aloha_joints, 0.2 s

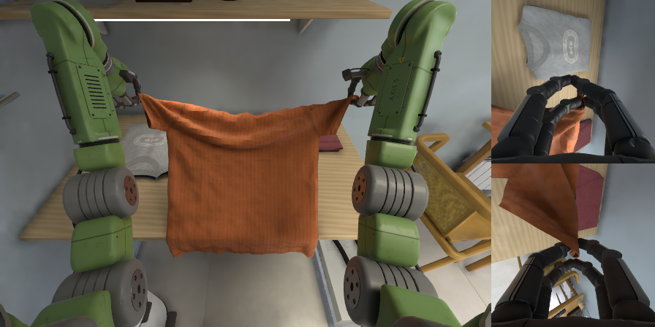R joints 14 42 59 41 126 143 111, 687 -338 321, 52 -9 -85, 85 3 52, 0, tips 18 -4 147, 18 11 148, -18 4 146, -18 -5 146. L joints 15 41 60 43 124 145 -71, 680 341 320, 52 9 -85, 85 -2 52, 0, tips 18 1 146, 18 -7 148, -18 8 141, -18 23 144. Torso joints 565. Base. Head 0 46. Camera 118 0 633, 69 0 -72, 0 -100 0
[0.254, 0.717, 1.043, 0.749, 2.172, 2.539, -1.235, 0.00, 0.018, 0.001, 0.146, 0.018, -0.007, 0.148, -0.018, 0.008, 0.141, -0.018, 0.023, 0.144, 0.248, 0.739, 1.030, 0.723, 2.206, 2.499, 1.930, 0.00, 0.018, -0.004, 0.147, 0.018, 0.011, 0.148, -0.018, 0.004, 0.146, -0.018, -0.005, 0.146, 0.565, 0.000, 0.000, 0.000, -0.001, 0.800]

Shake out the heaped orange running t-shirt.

[0.256, 0.714, 1.051, 0.749, 2.169, 2.545, -1.239, 0.00, 0.018, -0.033, 0.120, 0.018, 0.042, 0.105, -0.018, 0.041, 0.110, -0.018, -0.017, 0.122, 0.249, 0.736, 1.038, 0.723, 2.203, 2.505, 1.926, 0.00, 0.019, 0.033, 0.120, 0.018, -0.040, 0.105, -0.018, -0.041, 0.107, -0.018, 0.040, 0.107, 0.565, 0.035, 0.000, 0.002, -0.001, 0.799]
